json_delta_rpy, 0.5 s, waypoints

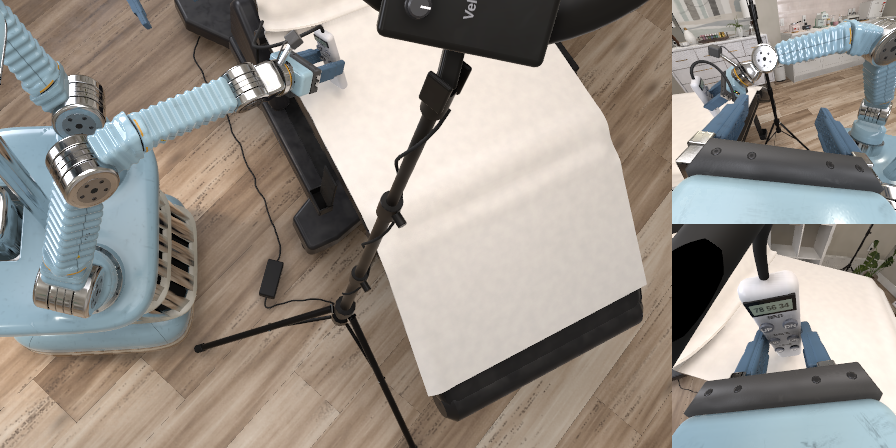R 601 183 905, 76 50 -42, 63 -72 29, 45. L 293 258 981, 43 -89 -13, -87 -38 -30, 94. Camera 449 -606 2181, 11 33 -94, 99 -7 9

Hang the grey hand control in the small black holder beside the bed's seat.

{"right": {"position": {"x": -63.7, "y": -89.3, "z": -3.5}, "rotation": {"roll": 3.4, "pitch": 10.7, "yaw": -7.4}, "grip": 0.38}, "left": {"position": {"x": -0.5, "y": -0.1, "z": 0.2}, "rotation": {"roll": 0.1, "pitch": -0.1, "yaw": 0.0}}}
